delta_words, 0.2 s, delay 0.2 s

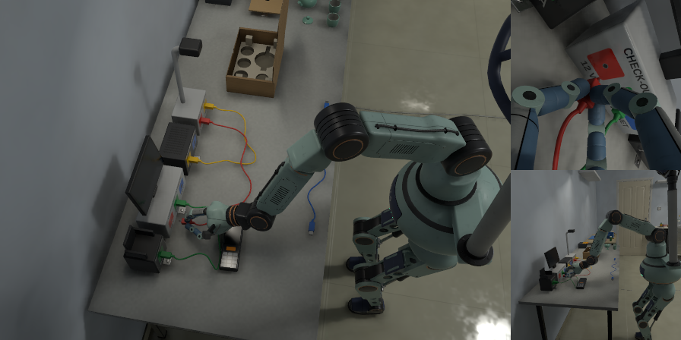R -188 1274 617, -86 49 15, -10 -44 89, 6, tips 0 -15 146, 1 1 144, -13 9 146. Base. Camera 1338, 1 85 53, 100 -1 0

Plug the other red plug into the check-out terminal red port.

R left 8 down 1 near 1 tipaway 1 cw 1 tipleft 1 close 6t500510495i497499499m511488492
